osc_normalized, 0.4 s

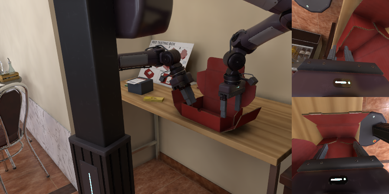R 370 -245 76, 0 0 -100, -96 26 0, 84. L 351 -81 96, -4 -49 -87, 100 -5 -1, 26. Base. Camera -561 -536 481, 75 58 -33, 59 -80 -6

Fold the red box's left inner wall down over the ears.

[-0.002, 0.002, 0.001, 0.000, 0.000, 0.000, -0.53, 0.048, 0.361, 0.043, -0.118, 0.078, 0.430, 0.53, 0.000, 0.000, 0.000]
